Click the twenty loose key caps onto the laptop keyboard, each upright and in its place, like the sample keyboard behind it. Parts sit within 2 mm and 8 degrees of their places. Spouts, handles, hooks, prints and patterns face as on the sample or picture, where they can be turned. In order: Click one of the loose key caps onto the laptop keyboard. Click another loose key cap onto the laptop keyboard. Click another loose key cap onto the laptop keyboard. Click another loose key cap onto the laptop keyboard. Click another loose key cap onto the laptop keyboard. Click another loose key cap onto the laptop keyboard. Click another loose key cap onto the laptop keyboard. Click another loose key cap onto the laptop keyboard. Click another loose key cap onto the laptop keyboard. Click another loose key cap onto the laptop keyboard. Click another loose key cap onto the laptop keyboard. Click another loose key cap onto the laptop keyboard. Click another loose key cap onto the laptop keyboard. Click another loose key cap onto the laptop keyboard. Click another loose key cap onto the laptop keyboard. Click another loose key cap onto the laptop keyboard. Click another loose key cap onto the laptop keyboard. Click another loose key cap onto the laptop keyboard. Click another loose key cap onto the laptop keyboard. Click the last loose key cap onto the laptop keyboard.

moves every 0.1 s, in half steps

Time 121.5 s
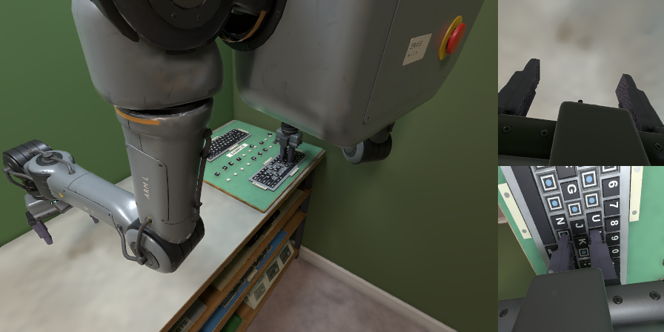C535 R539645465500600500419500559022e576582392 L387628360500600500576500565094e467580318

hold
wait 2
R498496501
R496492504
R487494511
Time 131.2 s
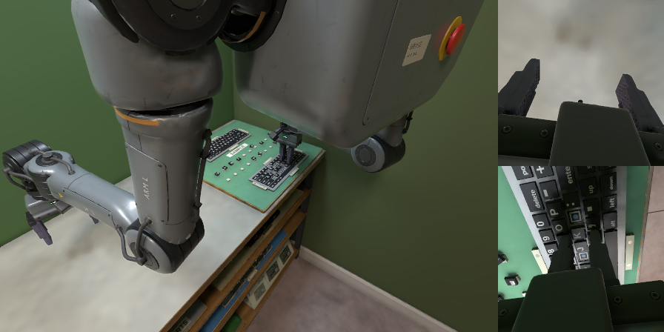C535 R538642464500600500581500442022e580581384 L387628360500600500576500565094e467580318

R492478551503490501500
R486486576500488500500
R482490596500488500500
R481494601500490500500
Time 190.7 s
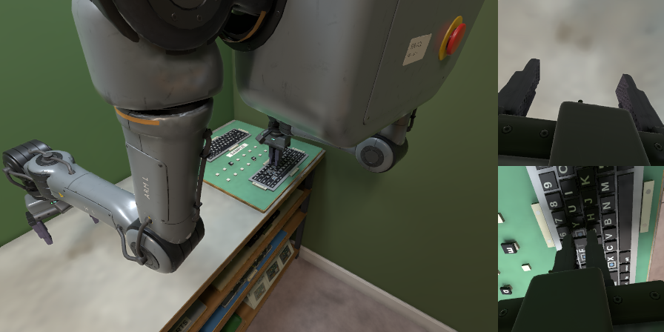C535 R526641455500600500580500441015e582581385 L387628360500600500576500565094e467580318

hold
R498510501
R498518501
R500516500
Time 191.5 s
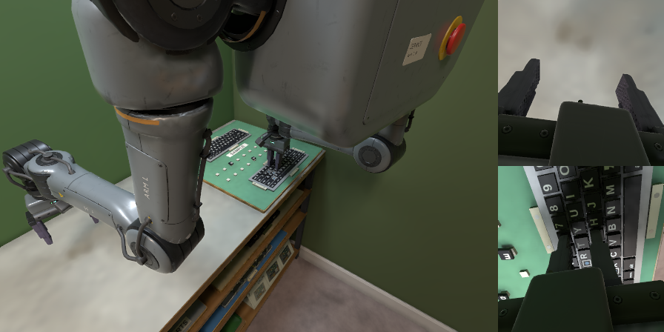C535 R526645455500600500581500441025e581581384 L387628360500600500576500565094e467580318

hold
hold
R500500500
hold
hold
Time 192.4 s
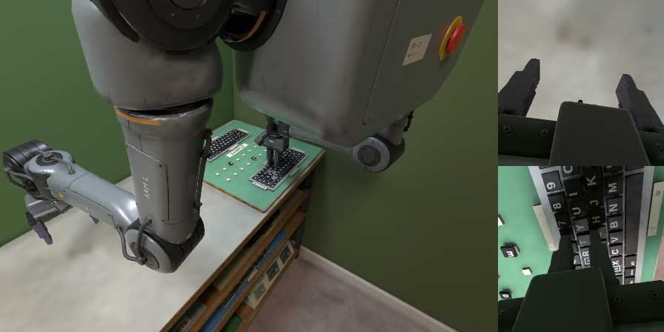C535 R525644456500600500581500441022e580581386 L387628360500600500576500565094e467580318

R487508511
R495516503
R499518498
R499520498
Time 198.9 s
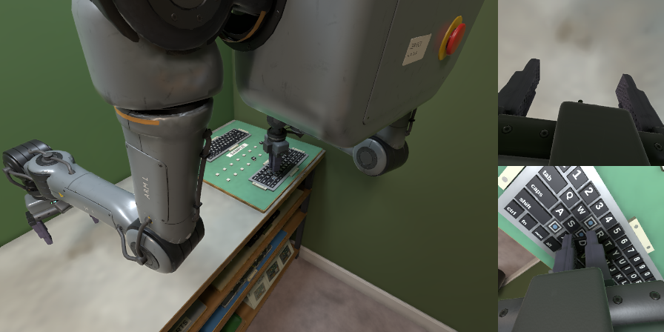C535 R525641445500600500447500585015e579581380 L387628360500600500576500565094e467580318

R500500500500400500500
R500500500500438500500
hold
hold
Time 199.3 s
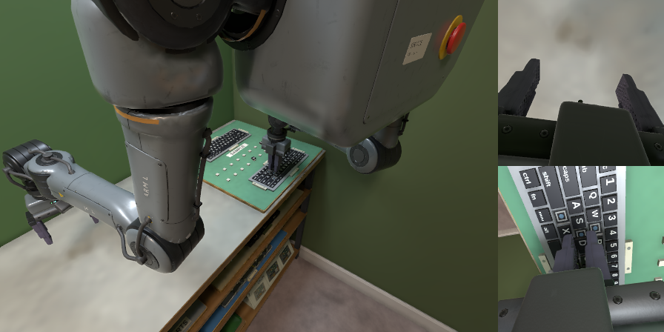C535 R525641445500600500419500559015e576581381 L387628360500600500576500565094e467580318

hold
R498508501500500500500
R500518500
R501516502
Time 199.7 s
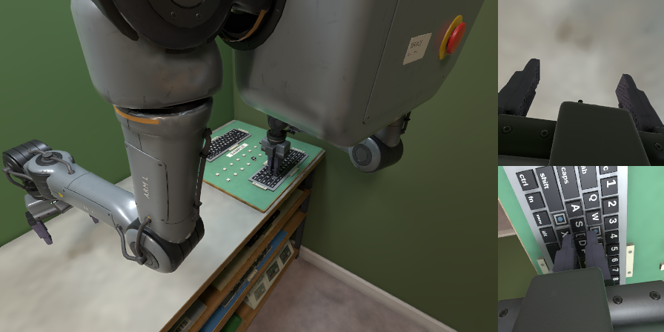C535 R525644445500600500419500559015e578581383 L387628360500600500576500565094e467580318

R500510500500500500510
R499506498500500500507
hold
hold
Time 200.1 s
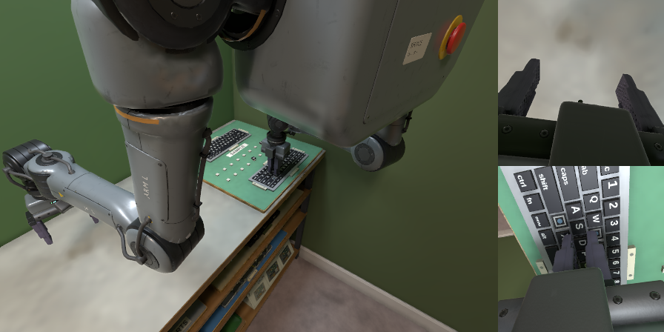C535 R525645445500600500419500559021e580581385 L387628360500600500576500565094e467580318

hold
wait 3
R498496501
R496492504
R487494511
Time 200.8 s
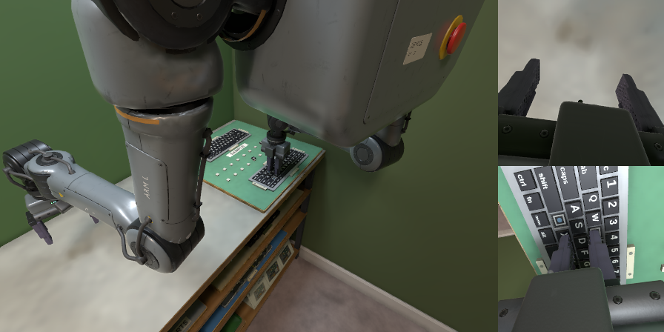C535 R525644446500600500419500559022e579581384 L387628360500600500576500565094e467580318

R482500513
R487508511
R494516505
R500516500
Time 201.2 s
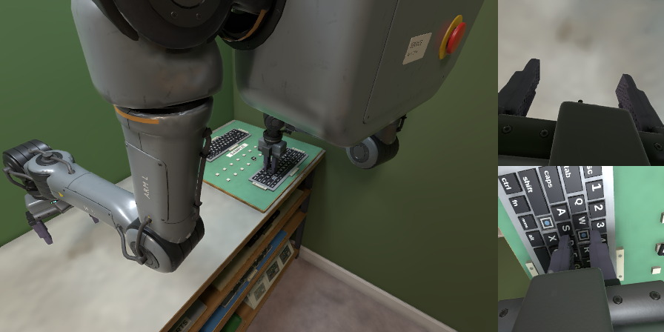C535 R522645448500600500419500559022e578581388 L387628360500600500576500565094e467580318

R500520500
hold
R500522500
hold
hold
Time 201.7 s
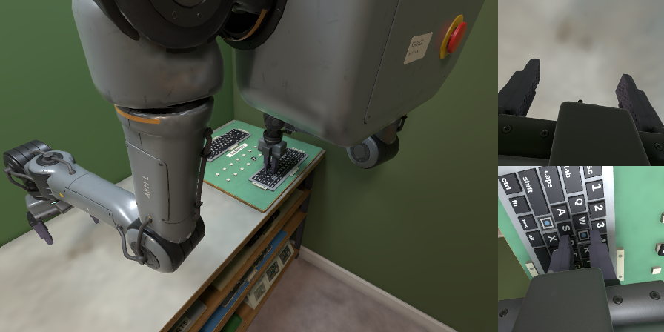C535 R522645448500600500419500559022e578581388 L388628360500600500576500565094e467580318

R498500501
R496482506500502500500
R486472522502506499500
R474476537502508499500
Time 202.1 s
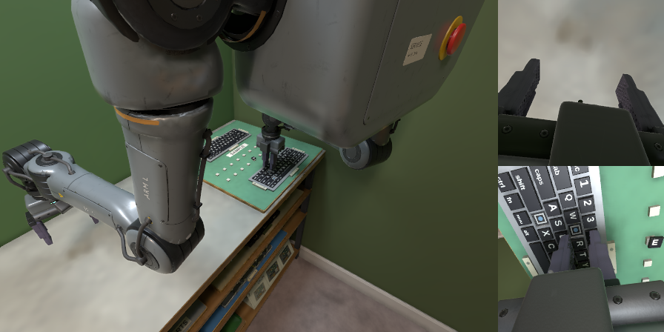C535 R520641451500600500421500562022e573582387 L387628360500600500576500565094e467580318

R459486556500508500500
R450492569500508500500
R451496569500508500500
R459500558501508502500
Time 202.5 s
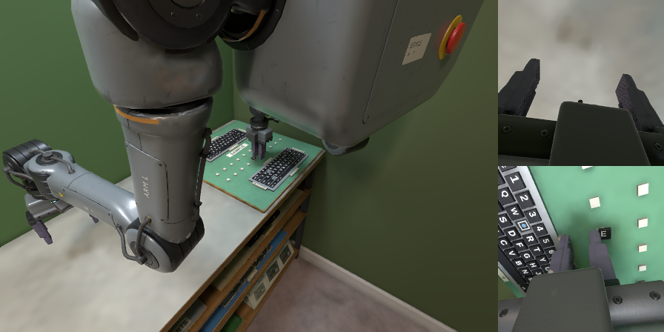C535 R509640465500600500425500566022e565580400 L387628360500600500576500565094e467580318

R471506541501510502500
R482510527500508500500
R491508513500504500500
hold
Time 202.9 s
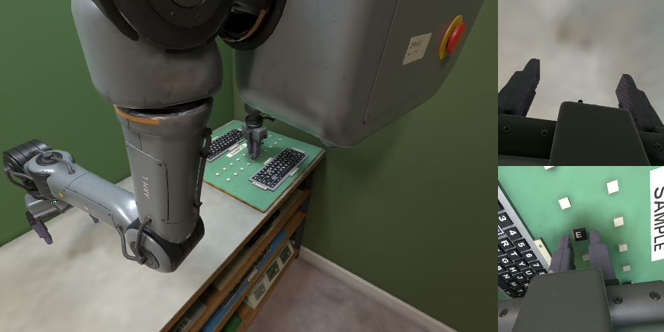C535 R506641470500600500428500570022e563579409 L387628360500600500576500565094e467580318

hold
hold
hold
R499510498
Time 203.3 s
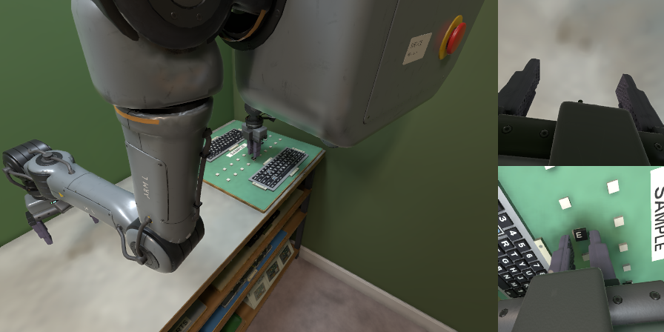C535 R506641470500600500428500570022e564579409 L387628360500600500576500565094e467580318

R499522498
R500522500
R500512500
R500506500
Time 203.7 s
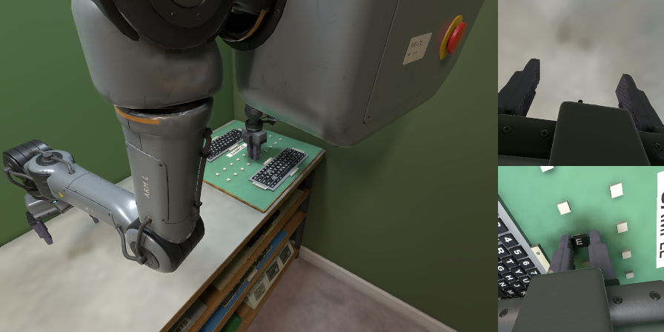C535 R506645470500600500428500570022e566578411 L387628360500600500576500565094e467580318

hold
hold
R500500500500500500486
hold
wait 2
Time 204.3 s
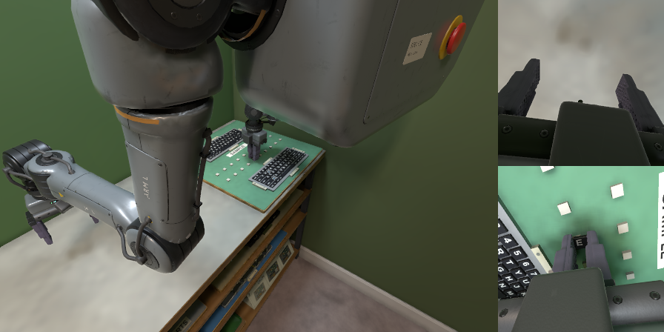C535 R506645470500600500428500570015e566578411 L387628360500600500576500565094e467580318

hold
hold
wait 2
R500486500500504500500
R502474495500510500500
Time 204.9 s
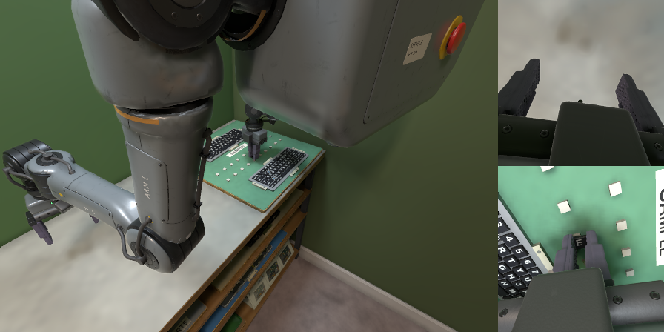C535 R506643470500600500430500571015e565579410 L387628360500600500576500565094e467580318

R512476479500522500500
R525484461500534500500
R540490440500538500500
R545494429500538500500
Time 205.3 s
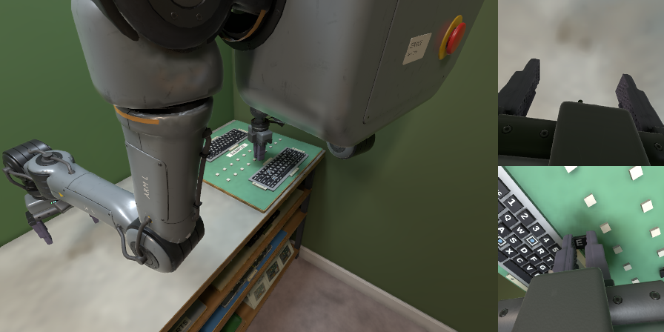C535 R512640460499600500450499586015e567581398 L387628360500600500576500565094e467580318

R543498430499538498500
R538504441499538498500
R526508458500538500500
R518510473500544500500
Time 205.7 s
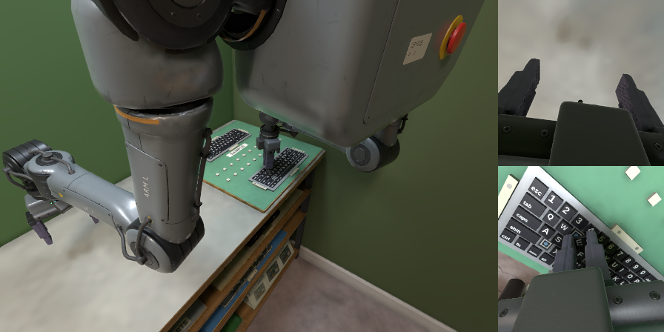C535 R520641448500600500477500597015e577581384 L387628360500600500576500565094e467580318

R509506487500568500500
R503502496500592500500
R500500500500602500500
R498500501500596500500
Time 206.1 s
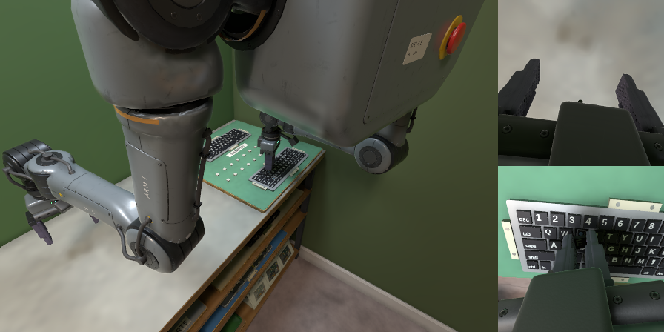C535 R520641447500600500544500590015e581581382 L387628360500600500576500565094e467580318

R500500500500560500500
R500500500
R500500500500502500500
hold
R500502500
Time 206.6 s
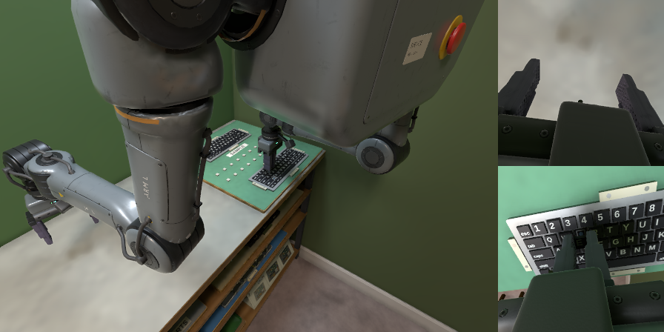C535 R520641447500600500559500581015e582581382 L387628360500600500576500565094e467580318

R500510500
R500518500
R500516500
R500510500501500502510
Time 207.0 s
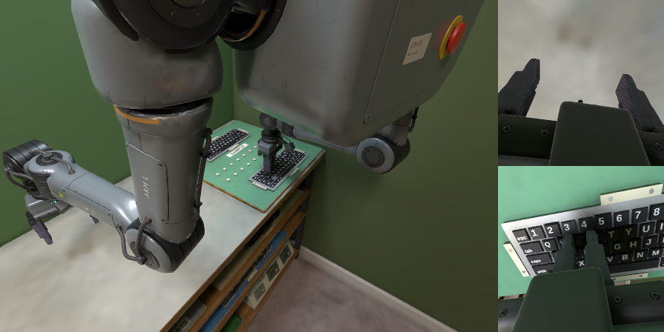C535 R520644447500600500559500581015e583581383 L387628360500600500576500565094e467580318

R500506500500500500507
hold
R500500500500500500500
hold
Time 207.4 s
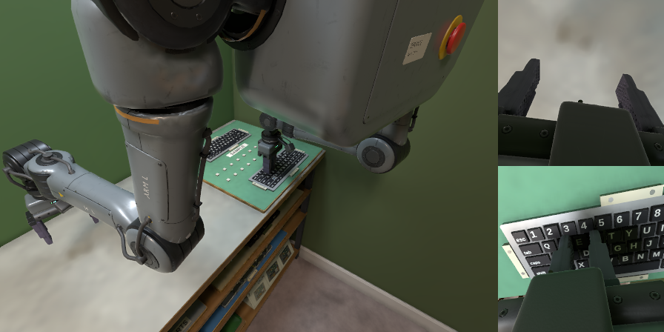C535 R520645447500600500559500581022e583581383 L387628360500600500576500565094e467580318

hold
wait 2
R501496502
R504492507
R509494513
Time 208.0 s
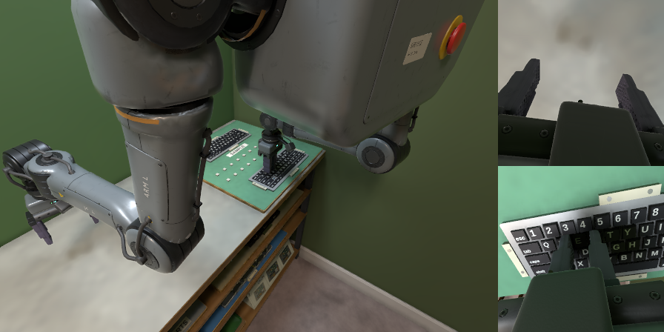C535 R521644448500600500559500581022e582581383 L387628360500600500576500565094e467580318

R511500517
R508508512
R503516505
R501518502
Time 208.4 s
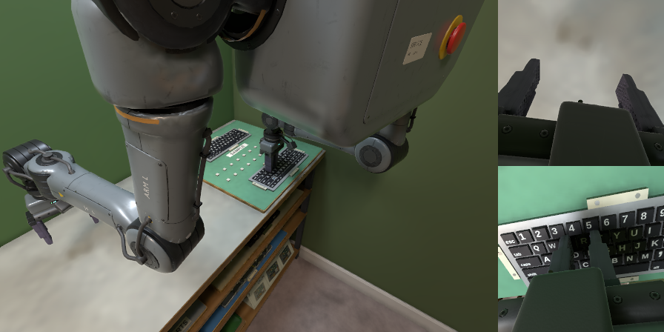C535 R522645450500600500559500581022e582581383 L387628360500600500576500565094e467580318

R501520502
hold
hold
R502500504
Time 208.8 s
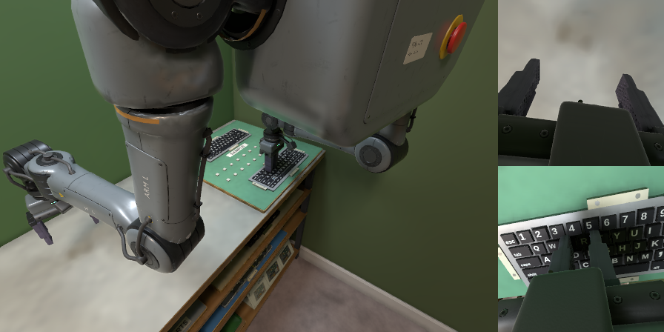C535 R522645450500600500559500581022e582581384 L387628360500600500576500565094e467580318

R502482508500502500500
R498476528500504500500
R492480551501506502500
R488486575502506499500
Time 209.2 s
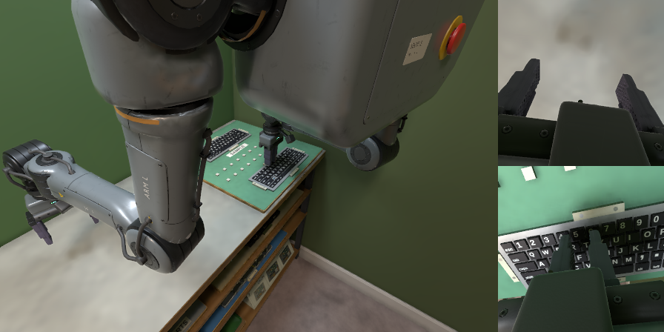C535 R521641458500600500562500579022e577581386 L387628360500600500576500565094e467580318

R487490591502506499500
R488492602500506500500
R488494602500506500500
R485498601500506500500
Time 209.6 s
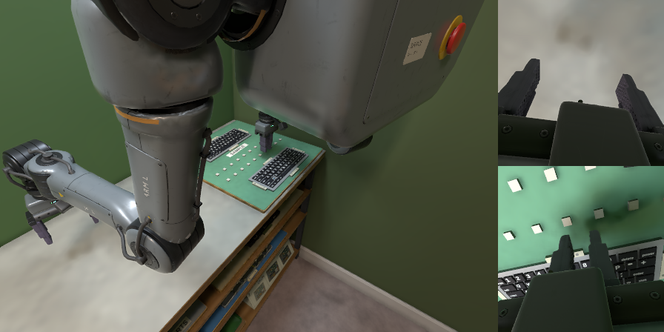C535 R518639480500600500565500576022e568580402 L387628360500600500576500565094e467580318

R486500598500508500500
R489502590503508501500
R491504576503506501500
R493508555500506500500
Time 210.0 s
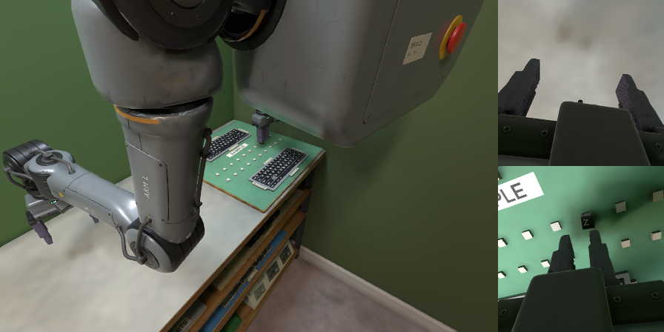C535 R516640498500600500569500572022e561575420 L387628360500600500576500565094e467580318

R495506536500506500500
R499504516
R499502503
hold
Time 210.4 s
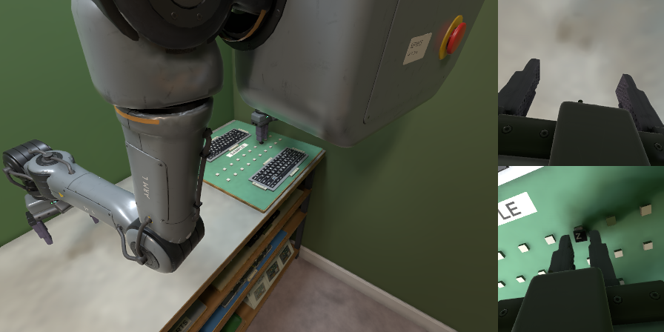C535 R515641502500600500571500571022e560573425 L387628360500600500576500565094e467580318

hold
R500512500
R501522497
R501520497
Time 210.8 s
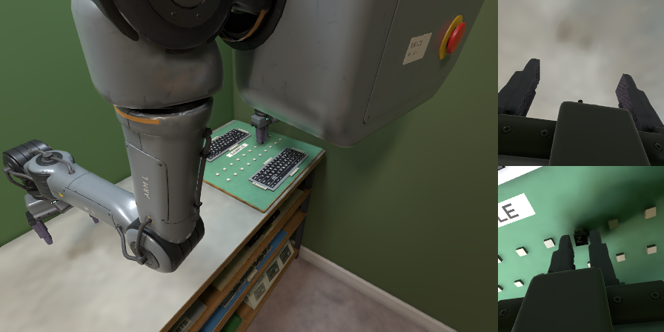C535 R515644501500600500571500571022e560573425 L387628360500600500576500565094e467580318

R500514500
hold
hold
R500500500500500500486
hold
